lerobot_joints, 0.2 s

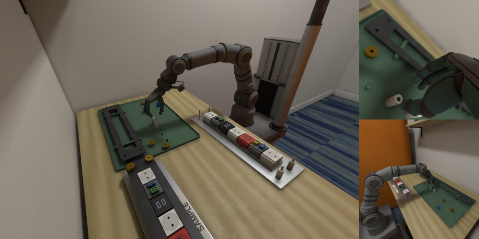R joints -7 18 -13 79 1 48 4, 588 -25 88, -1 0 -100, 99 -15 -1, 28, tips 13 19 105, 18 60 106, 4 60 106. Torso joints 356. Base. Camera 790 554 453, -40 -73 -55, -87 50 -3
{"j1.pos": -7.1, "j2.pos": 17.9, "j3.pos": -12.8, "j4.pos": 78.5, "j5.pos": 0.9, "j6.pos": 47.6, "j7.pos": 4.5, "grip.pos": 34, "thumb_x.pos": 12.9, "thumb_y.pos": 19.3, "thumb_z.pos": 104.7, "index_x.pos": 18.1, "index_y.pos": 59.7, "index_z.pos": 105.6, "middle_x.pos": 3.5, "middle_y.pos": 59.6, "middle_z.pos": 105.7, "t1.pos": 356.0, "forward.pos": 0.0, "left.pos": 0.0, "turn_left.pos": 0.0}

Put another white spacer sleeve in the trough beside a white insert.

{"j1.pos": -7.2, "j2.pos": 17.6, "j3.pos": -12.8, "j4.pos": 79.8, "j5.pos": 0.8, "j6.pos": 46.3, "j7.pos": 4.7, "grip.pos": 35, "thumb_x.pos": 13.1, "thumb_y.pos": 19.2, "thumb_z.pos": 104.7, "index_x.pos": 18.1, "index_y.pos": 59.7, "index_z.pos": 105.6, "middle_x.pos": 3.6, "middle_y.pos": 59.7, "middle_z.pos": 105.7, "t1.pos": 355.9, "forward.pos": 0.1, "left.pos": 0.0, "turn_left.pos": 0.0}
